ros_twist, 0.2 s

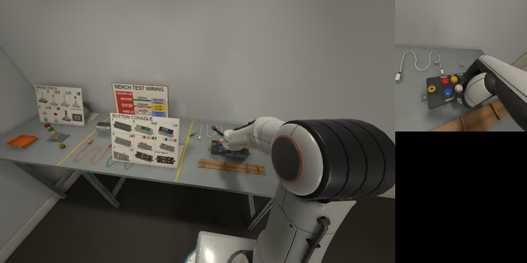R 645 65 925, 22 22 -95, 78 -62 4, 14, tips 22 41 176, 21 90 179, 9 63 94, -14 59 84, -31 57 76. Base. Head 8 41. Camera 25 168 1578, 75 11 -66, 14 -99 0

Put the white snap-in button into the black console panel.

twist: {linear: {x: -0.001, y: 0.000, z: 0.026}, angular: {x: 0.00, y: 0.00, z: 0.00}}
gripper: {position: 0.021}
thumb: {thumb_x: 0.000, thumb_y: -0.017, thumb_z: 0.001}
index: {index_x: 0.003, index_y: 0.011, index_z: -0.004}
middle: {middle_x: 0.000, middle_y: 0.000, middle_z: 0.000}
ring: {ring_x: 0.000, ring_y: 0.000, ring_z: 0.000}
little: {little_x: 0.000, little_y: 0.000, little_z: 0.000}
cmd_vel: {linear: {x: 0.000, y: 0.000}, angular: {z: 0.00}}
head: {pan: 0.00, tilt: 0.00}
